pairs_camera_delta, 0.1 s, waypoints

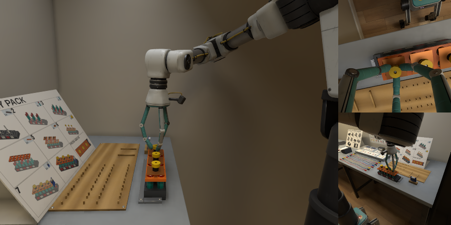R -46 118 660, -5 98 20, -62 13 -77, 19, tips 0 -15 202, 15 9 202, -11 11 202. Base. Camera 351, 5 -98 -21

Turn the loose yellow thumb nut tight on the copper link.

position x=+2 y=+3 z=+0 rotation rx=-1.7 ry=+34.3 rz=+7.2 grip=-14 thumb thumb_x=+0 thumb_y=+16 thumb_z=-5 index index_x=-18 index_y=-7 index_z=-6 middle middle_x=+14 middle_y=-13 middle_z=-6 | base forward=+0 left=+0 turn_left=+0.0
